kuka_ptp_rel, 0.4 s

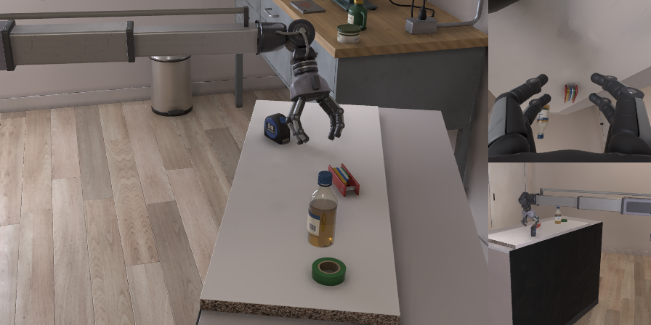R joints 52 255 275 -34 -83 -11, 577 -907 85, -37 -44 -82, 77 -64 0, 65, tips 19 -41 146, 18 41 146, -18 41 146, -18 -41 147. Torso joints 861. Camera -839 -1549 818, 76 46 -46, 52 -86 1

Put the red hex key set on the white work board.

PTP_REL {A1 4.23, A2 17.7, A3 17.3, A4 0.17, A5 -0.05, A6 -0.21}
GRIP(65.6)
